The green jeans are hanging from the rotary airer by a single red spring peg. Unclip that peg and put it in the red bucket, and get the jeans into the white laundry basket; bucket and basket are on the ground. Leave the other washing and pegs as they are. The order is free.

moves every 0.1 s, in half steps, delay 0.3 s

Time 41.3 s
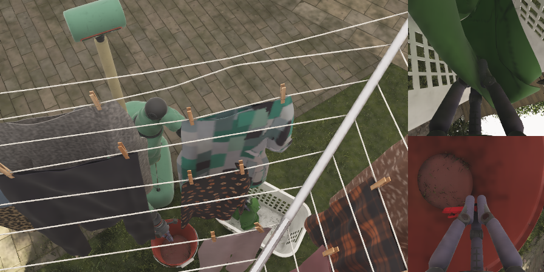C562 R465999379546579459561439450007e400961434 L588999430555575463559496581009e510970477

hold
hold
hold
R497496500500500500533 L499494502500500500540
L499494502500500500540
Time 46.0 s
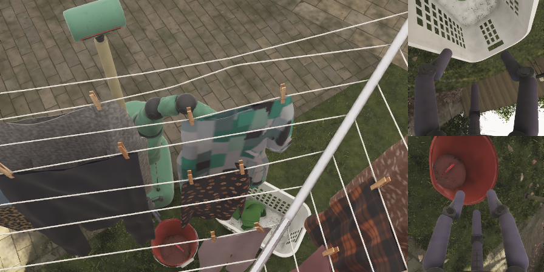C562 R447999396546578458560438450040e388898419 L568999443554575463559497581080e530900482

hold
hold
hold
hold
hold
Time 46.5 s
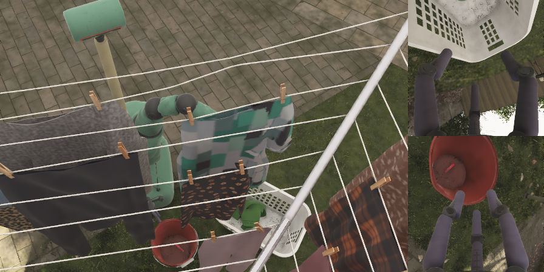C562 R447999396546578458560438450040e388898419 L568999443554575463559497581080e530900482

done
